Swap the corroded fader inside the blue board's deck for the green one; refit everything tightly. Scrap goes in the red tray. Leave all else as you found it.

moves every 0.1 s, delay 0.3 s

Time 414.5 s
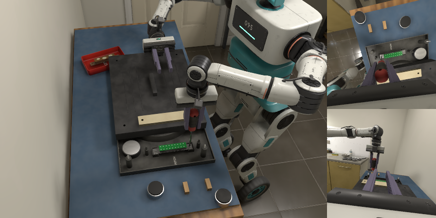C548 R501699478517506402401500483032e513691616 L525718425500600500400500492032e596653400

L500502501500557499500
L500502501501557499500
L501502501501557499500e499503500
L501502501500556499500
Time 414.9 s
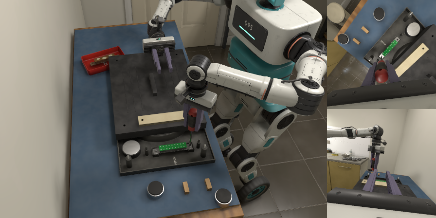C548 R501699478517506402401500483032e513691616 L524718426500600499426500567032e595655400

L501502501500551499500
L501502501500546499500
L502502500500543499500
L502502500500540499500
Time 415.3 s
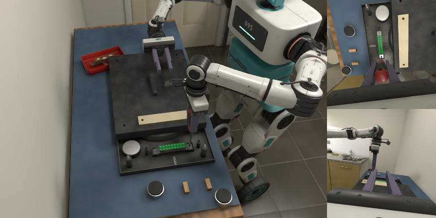C548 R501699478517506402401500483032e513692616 L524718426500600499497501600032e594656400

L501502500500531499500
L501502500500522499500
L501502500500518499500
L502502500500517499500
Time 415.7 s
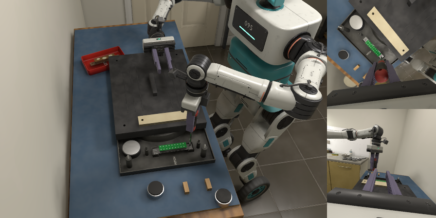C548 R501699478517506402401500483032e513692616 L524718426500600500551500586032e594658400

L500500500500500500500
hold
hold
hold
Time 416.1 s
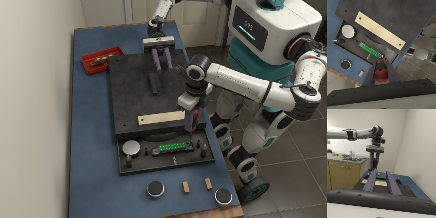C548 R501699478517506402401500483032e513692616 L524718426500600500566500575032e594658399

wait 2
L500496500
L500492500
L500487500
L500483500500501500500
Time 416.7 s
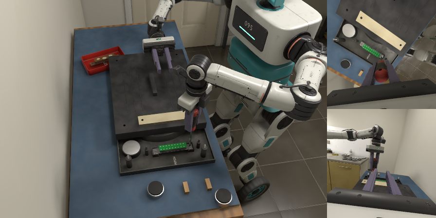C548 R501699478517506402401500483032e513692616 L524718426500600500563500578032e594658400

L500477500500506500500
L499471501500512500500
L497464504500519500500
L492461509500523500500e488481513
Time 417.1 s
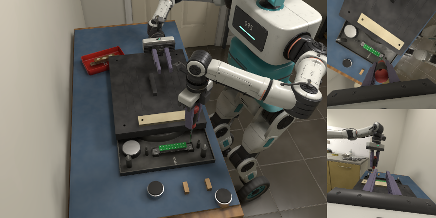C548 R501699478517506402401500483032e513692616 L524711426500600500564500577032e594655400

L483470519500524500500e480475521
R500500498 L475481528500524500500e474480526
R503500484 L471488532499523500500
R506500468 L471491532500522500500
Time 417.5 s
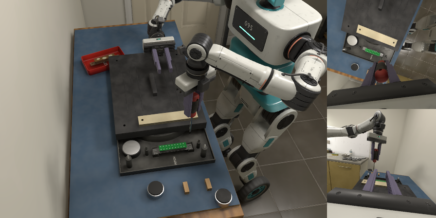C548 R501699478517506402401500483032e513692616 L522696429500600500583500555032e589647406

R508500456 L477493525500517501500
R508501450 L484495518500512501500
R509500451 L492497509500506501500
R508500456
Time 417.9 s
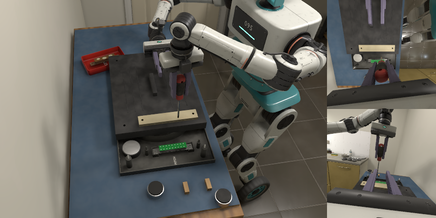C548 R503699469517506402402500483032e508693606 L510691442501600500597499524032e576644418

R506500465 L500500500
R505500475500501500468
R502500487
R501500495500500500500
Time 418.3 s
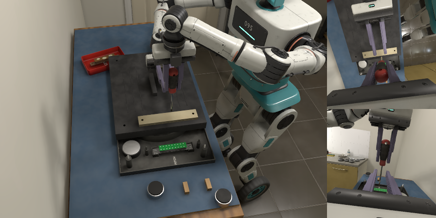C548 R506699449518506402402500482032e503693588 L507690446500600500599500517032e574644421

hold
hold
hold
hold
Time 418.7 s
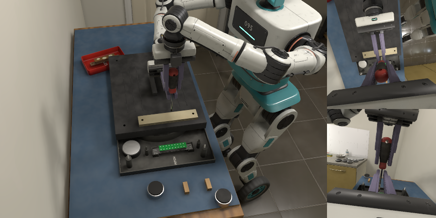C548 R507699444517506402401500483005e502693585 L507690446500600500599500517032e574644421

L500500500500500500522
hold
hold
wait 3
R500500500
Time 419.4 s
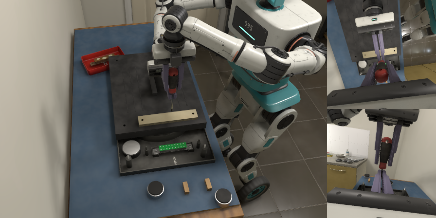C548 R507699444517506402401500483005e502693585 L507690446500600500599500517053e574644421

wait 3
R499499506
R498498516
R495496530
R493494542
R492493549e512494545
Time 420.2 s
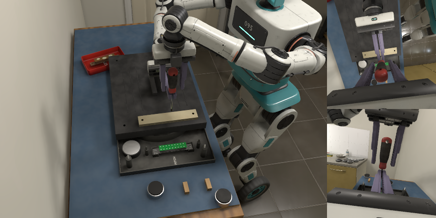C548 R507699445517506402401500483005e502692588 L507690446500600500599500517054e574644421

R491493551
R491493551
R492494551
R492493551 L499504500500507500514
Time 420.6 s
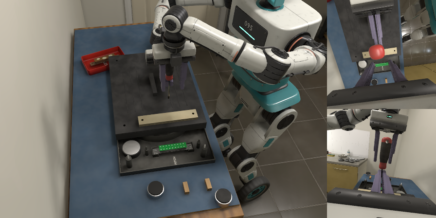C548 R503696464517506402401500483005e507690607 L507690446500600500599500517054e574643420

R491493551 L499512501500519500500
R491493551 L498522502500532500500
R491493551 L497530503500543500500
R491492551 L497533503500548500500
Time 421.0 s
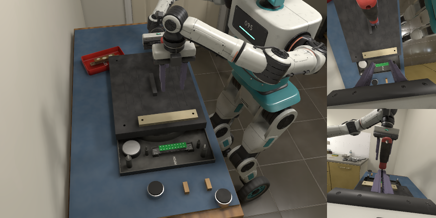C548 R500693486517506402401500483005e518688625 L507691446500600500600500509054e574645420

R491492551 L497533503500550500500
R491493551 L497533503500550500500
R490493552 L498534504500550500500
R490493551 L498530503500545500500
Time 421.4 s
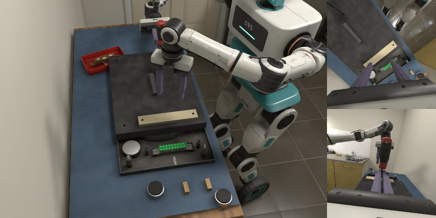C548 R496691509517506402401500483005e530681637 L505704447500600500585500448068e573653417

R491493549 L498523502500535500500
R493494542 L498515501500523501500
R495496530 L500507501500511500500
R497498517 L500502500500503500500
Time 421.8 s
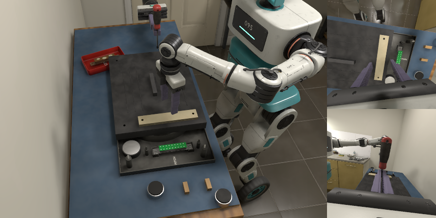C548 R492688531517506402401500483005e540673645 L504718449500600500532500405068e571661416

R498499507
R499500502
L500500500500500500500
hold
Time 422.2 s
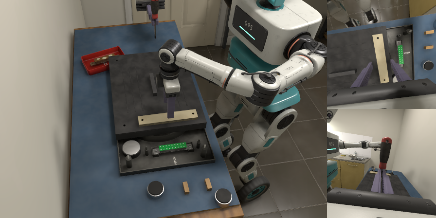C548 R490686542517506402401500483005e543671646 L504721449500600500517500401068e571662416

hold
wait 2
L500514500
L499527500
L499531499e499510499
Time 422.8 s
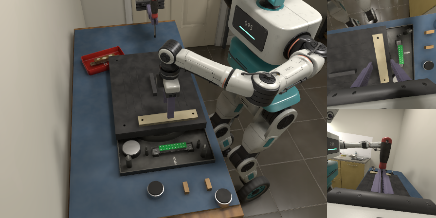C548 R490686542517506402401500483005e543671646 L504721449500600500517500401068e571662416

L499525500e500507499
L500515500e500506499
R500499500
hold
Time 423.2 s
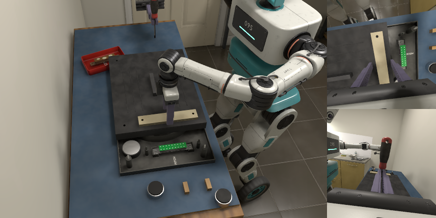C548 R490686542517506402401500483005e543671646 L504732449500600500517500401068e571666416

L500499500500500500462
L500500500
hold
hold
hold
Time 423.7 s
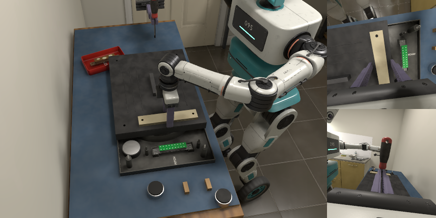C548 R490686542517506402401500483005e543671646 L504734449500600500517500401067e571667416

hold
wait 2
R495505505507501501500 L501489496
R488511510514503502500 L503480488
R484515515520505503500 L505482472
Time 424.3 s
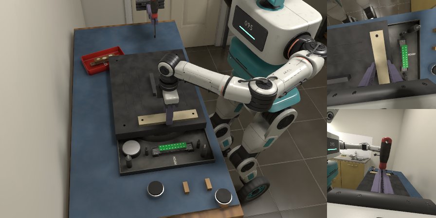C548 R490686542517506402401500483005e543671646 L504734449500600500517500401041e571667415

R481518517523506503500 L508493458
R478519519524507503500 L509499451
R478519520523508502500 L509503454
R477519522523510501500 L506512468499500500500
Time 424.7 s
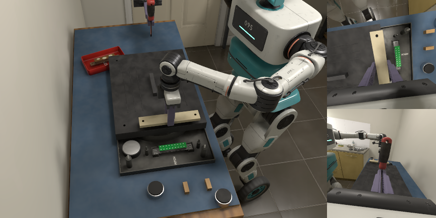C548 R483693548510533406401500489005e543670646 L506728438500600500517500401041e576665411

R477520524524511500500 L503522484
R475520525524512499500 L501524494
R474520526523514498500 L500519499
R473520528523516497500e481508488 L500516500e500504501
